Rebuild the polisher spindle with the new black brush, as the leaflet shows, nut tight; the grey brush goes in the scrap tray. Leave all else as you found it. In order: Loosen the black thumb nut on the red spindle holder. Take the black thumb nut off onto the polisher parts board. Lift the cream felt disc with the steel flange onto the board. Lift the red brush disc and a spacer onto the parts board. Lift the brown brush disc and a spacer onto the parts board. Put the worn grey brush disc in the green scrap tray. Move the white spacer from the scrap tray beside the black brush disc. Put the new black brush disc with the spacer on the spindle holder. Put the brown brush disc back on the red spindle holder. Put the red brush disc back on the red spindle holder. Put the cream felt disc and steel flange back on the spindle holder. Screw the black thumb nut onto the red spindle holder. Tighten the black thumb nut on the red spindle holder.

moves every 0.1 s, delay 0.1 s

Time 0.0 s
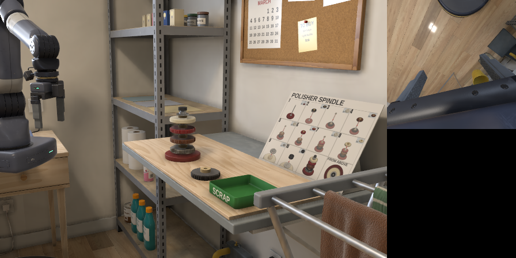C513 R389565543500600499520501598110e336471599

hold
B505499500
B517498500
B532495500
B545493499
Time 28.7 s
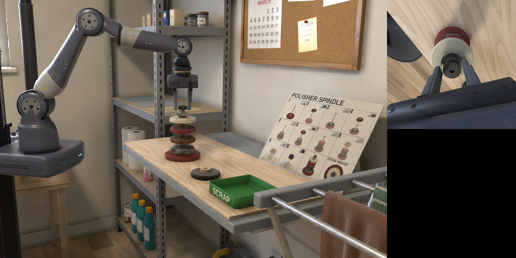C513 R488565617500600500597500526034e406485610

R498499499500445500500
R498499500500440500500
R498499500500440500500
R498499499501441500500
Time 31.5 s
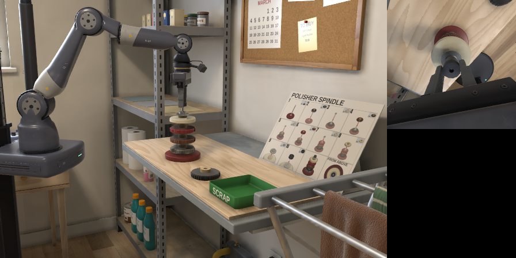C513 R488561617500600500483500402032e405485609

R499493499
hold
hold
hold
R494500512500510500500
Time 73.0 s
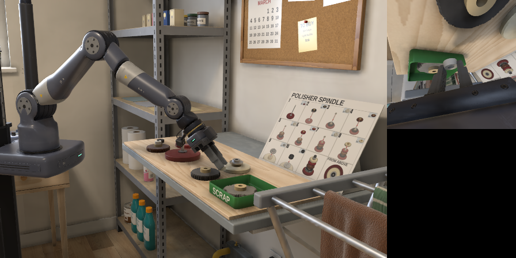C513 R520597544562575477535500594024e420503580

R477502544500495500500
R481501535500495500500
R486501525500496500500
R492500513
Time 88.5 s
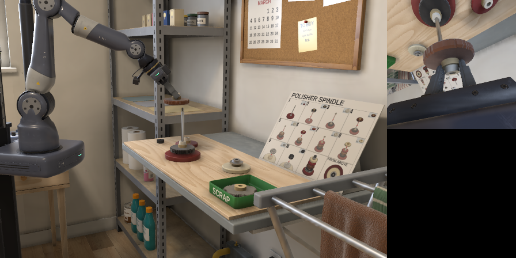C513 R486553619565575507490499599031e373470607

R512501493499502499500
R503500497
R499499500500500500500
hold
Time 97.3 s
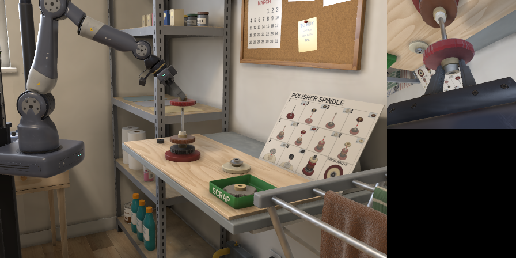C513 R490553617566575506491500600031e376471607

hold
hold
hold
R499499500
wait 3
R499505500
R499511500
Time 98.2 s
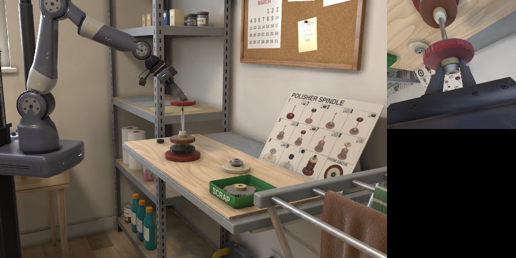C513 R490554617566575506491500600031e377471607

R499516499
R499518499
R499519499
R499519500
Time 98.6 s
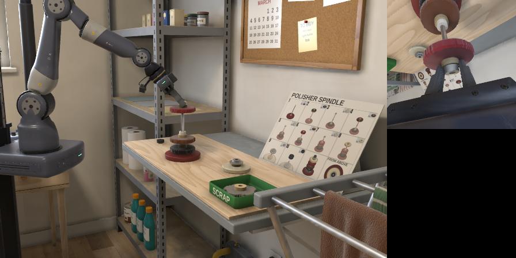C513 R490562617566575506491500600031e380472607

R499520500
R499521500
R499524500
R499527500
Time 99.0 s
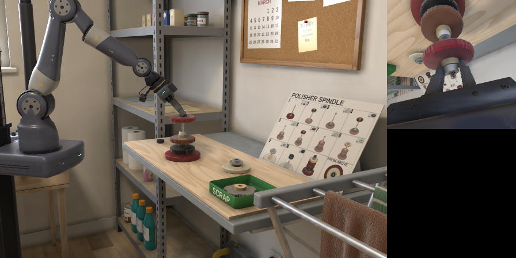C513 R490572617566575506491500600031e386474608

R499522500
R499514500
R498507500
R499504500
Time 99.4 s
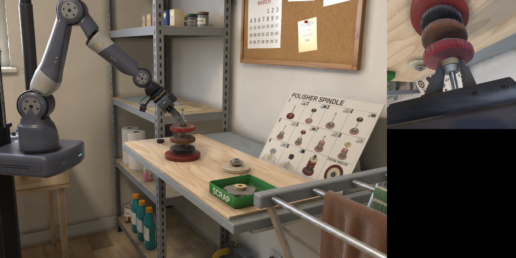C513 R490579617566575506491500600031e390476608

hold
R499500500500500500513
hold
hold
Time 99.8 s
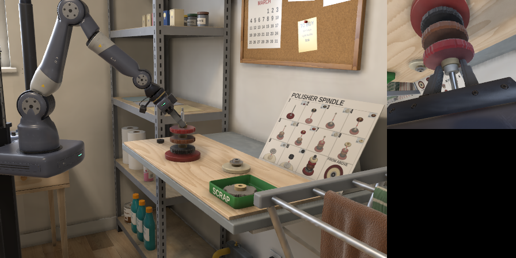C513 R489579617566575506491500600045e391476608

hold
hold
hold
R490488499
R481478496500501500540
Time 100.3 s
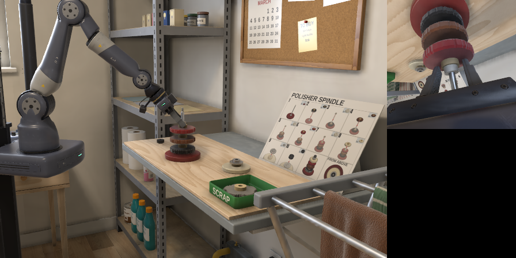C513 R489579617566575506491500600044e391476608

R479474488500503500540
R482476477500505500540
R488480462500508500540
R496485451500510500540
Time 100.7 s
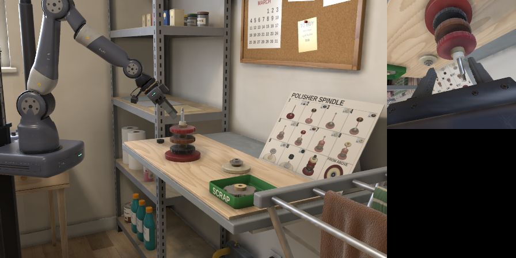C513 R481568607566575501498500600076e376471605

R510496450500511500534
R522507457500509500500
R533519469500506500500
R540527480499503500500
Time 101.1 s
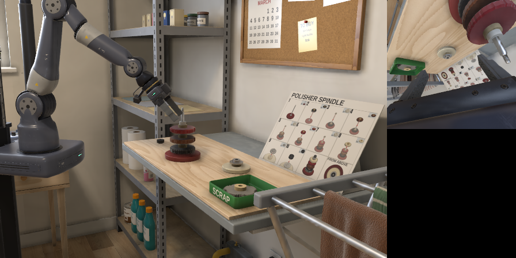C513 R488568591566575494510499599107e381472602

R543531486499502500500
R543531488
R543531487500501499500
R542531487
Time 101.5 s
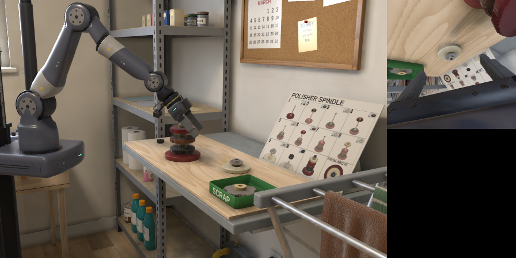C513 R509583584565575491513500599110e406485598

R541530488500501500500
R540529489500501500500
R533523491
R522516494
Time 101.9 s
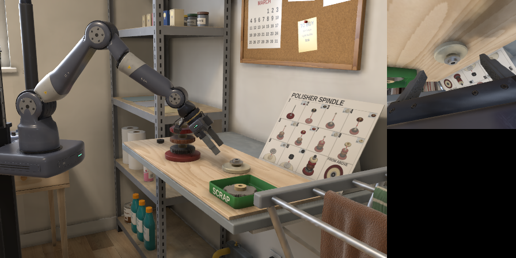C513 R526596579565576491515500599110e421500595

R511507498
R503502500
hold
hold
R506508499
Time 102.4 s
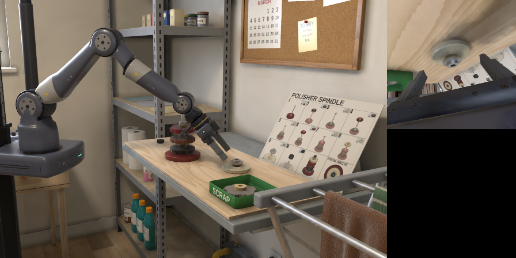C513 R529598579565575491515500599110e424503594

R514516497
R518521497
R518520497
R513516498
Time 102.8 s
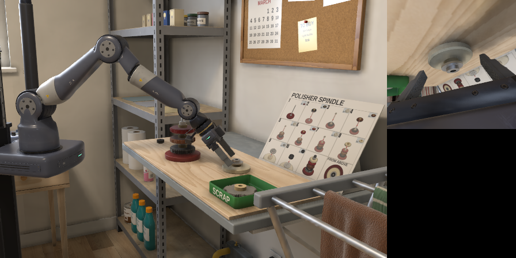C513 R534604578565575491515500599110e428510594

R508509498
R503503499
hold
hold
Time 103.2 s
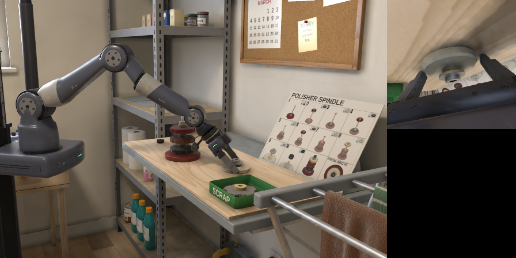C513 R539609577565575491515500599110e432516593

R499499500500500500479
hold
hold
hold
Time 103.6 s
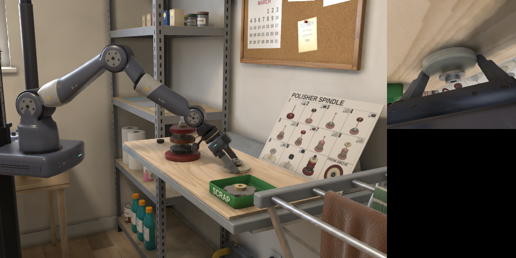C513 R539609577565575491514500599098e432516593

hold
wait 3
R498485500
R495470502
R486460508500499499500
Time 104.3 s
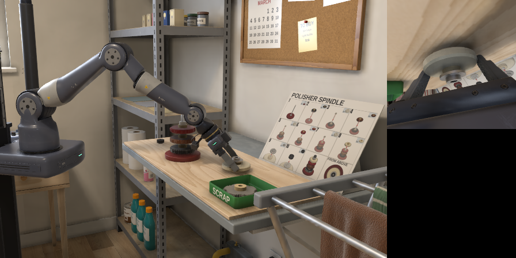C513 R538603578565575491515500599097e430512593

R478459513
R474458515500498500500
R473459516
R473460516500498500500
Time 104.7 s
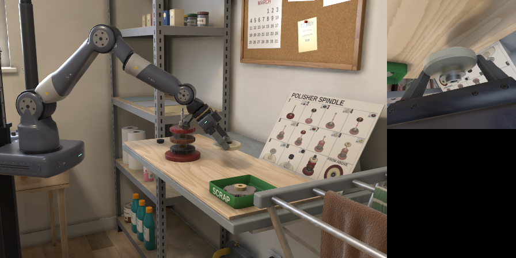C513 R527586584566575492512500599097e418496597

R474459516500498500500
R473460517500497501500
R472461518500497500500
R471464521500497500500
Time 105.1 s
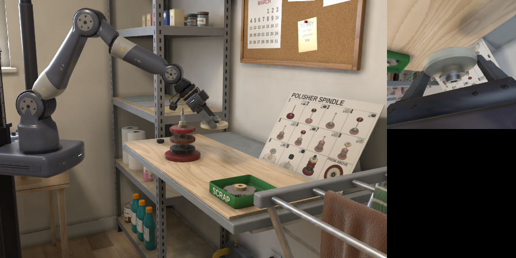C513 R516569591566575494508500600097e404483601

R470468525500496500500
R468475529500495500500
R467482532500494500500
R467489535500493500500
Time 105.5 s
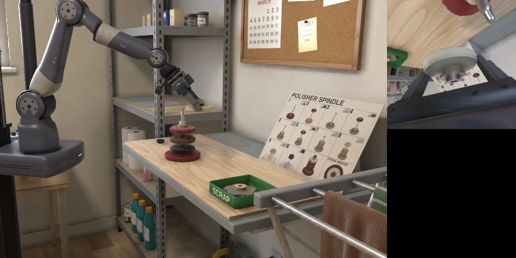C513 R502558603566575499501500600097e388475605

R468494536501493500500
R474498530501494501500
R481500522500495501500
R490501512500497500500
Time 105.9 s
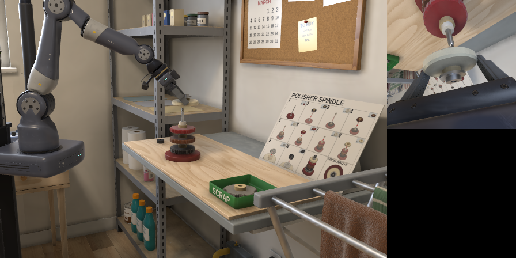C513 R490557616566575505492500600097e379471607

hold
R499499499
hold
hold
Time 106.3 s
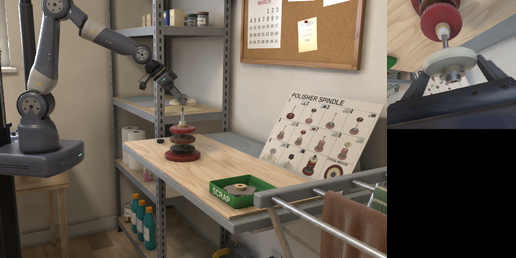C513 R490557617566575506491500600097e378471607

hold
R499505499
R499510499
R499513499
R499514499
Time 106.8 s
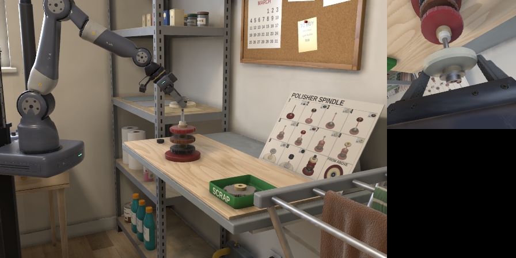C513 R490561617566575506491500600097e380472607

R499516499
R499516499
R499515499
R499514500
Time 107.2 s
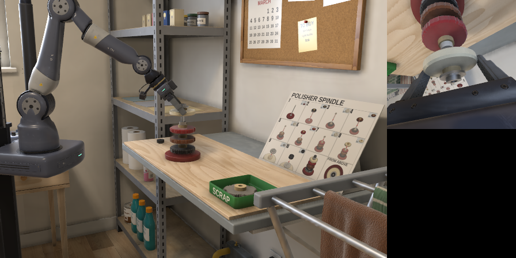C513 R490568617566575506491500600097e384473608

R499513500
R499511499
R499507499
R499503500
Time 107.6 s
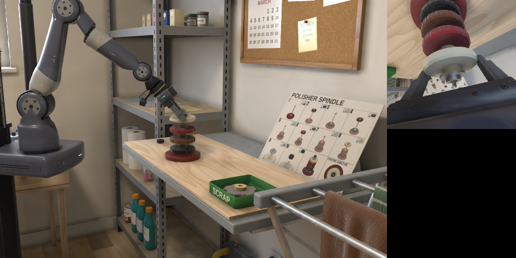C513 R490573617566575506491500600097e387474608

hold
R499500499500500500512
hold
hold
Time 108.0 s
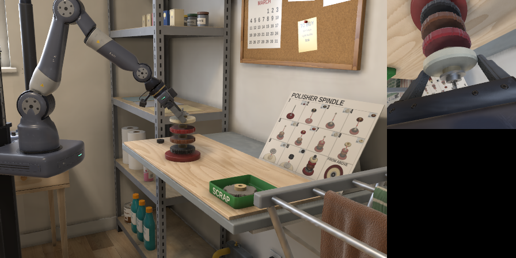C513 R490574617566575506491500600109e387475608

R499499500
hold
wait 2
R491490499
R482480498
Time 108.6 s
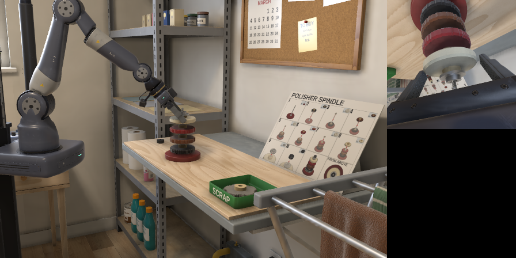C513 R488572617566575506491500600109e385474608

R475475500499498501500
R474478504498496502460
R474492516493487505460
R475508529488478509460
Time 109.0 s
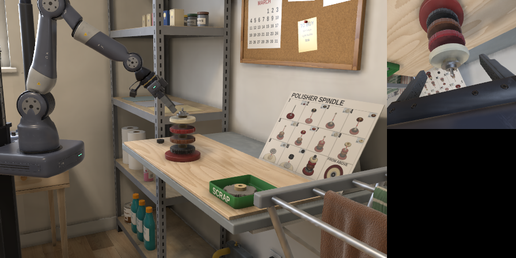C513 R477564620563578508482505598099e373470607

R474518538484471512461
R474522541483467512500
R477524542484464512500
R482526542485464512500
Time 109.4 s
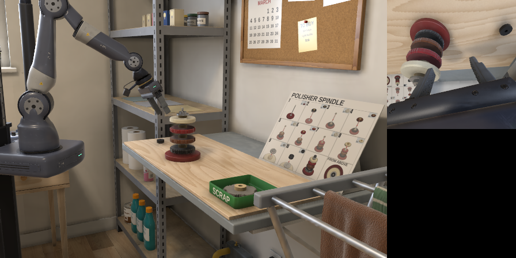C513 R467574637544589512438521575063e376471612

R487528542486464512500
R491529541487464512500
R495530541488464512500
R497530540490465511500
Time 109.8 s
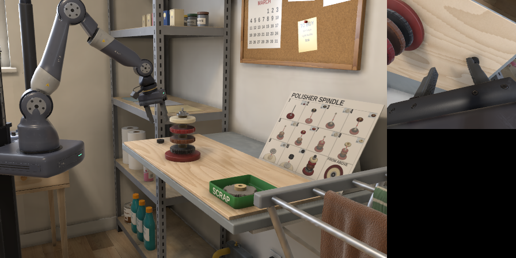C513 R462586655521597509406518528060e389477622

R497530539491465511500
R498528535492468511500
R498522528494474509500
R498515520496482506500
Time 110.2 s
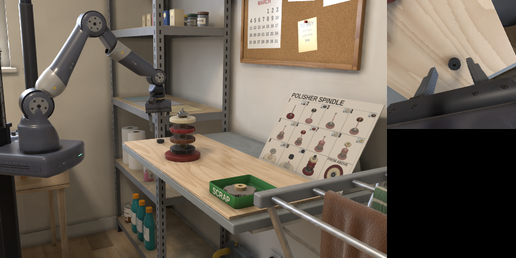C513 R461598670503600501402503480060e402488635

R499507510499490503500
R499502502500497501500
hold
hold
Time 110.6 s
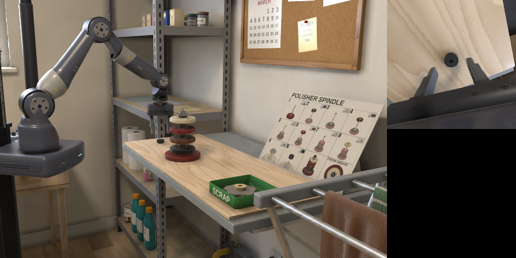C513 R461601673500600500404500471060e404491637

hold
hold
R500498499
hold
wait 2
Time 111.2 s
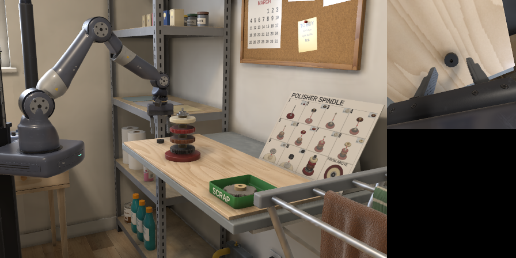C513 R461600673500600500404500472060e404491637

R499508499500506500500
R499516499500512500500
R499520499500514500500
R499519499500513500500
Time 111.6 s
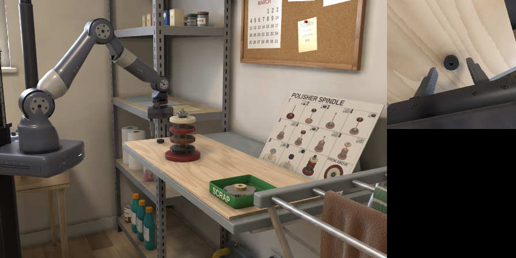C513 R461606673500600500401500485060e406493638

R499515499500509500500
R499509500
R499504500
hold
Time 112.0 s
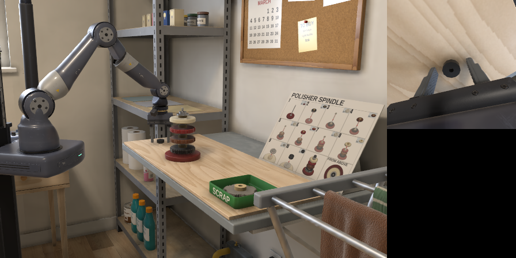C513 R461611673500600500400500493060e408495640

hold
R500499499500500499463
hold
R499499499
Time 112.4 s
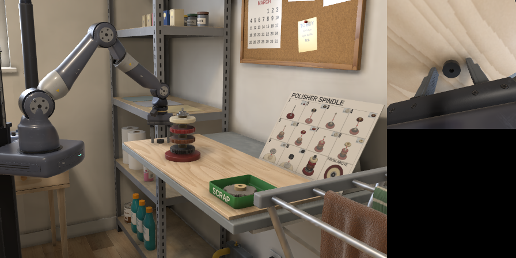C513 R461611673500600500400500493050e408495640

hold
hold
hold
hold
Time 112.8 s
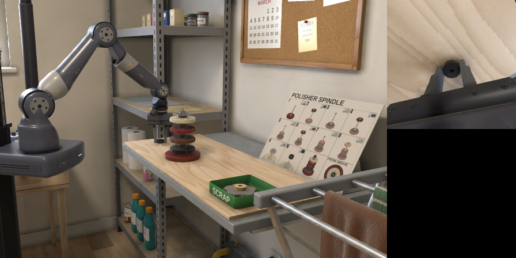C513 R461611673500600500400500493033e408495640

hold
R500487498500499500500
R501475495500496500500
R506467485500489500500
R511465475500482500500
R513464469500478501500
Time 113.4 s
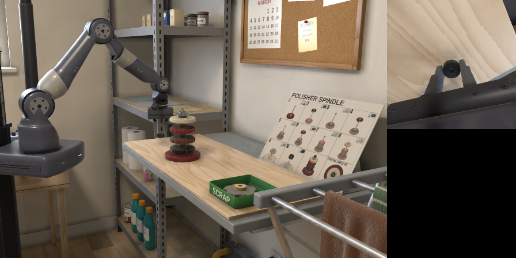C513 R463600669501600500402500482033e404489634

R514464467500477501500
R514464467500477500500
R514465467500477500500
R514465467500476500500
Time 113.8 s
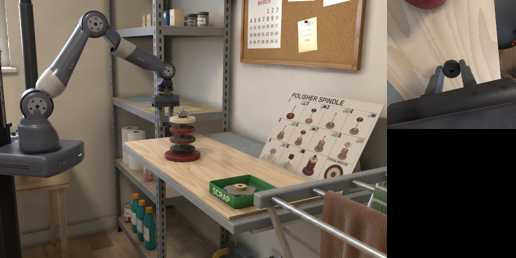C513 R469587657500600500411500453033e402486627

R514465467500476500500
R514465467500476500500
R515466466500476500500
R515470464500476500500
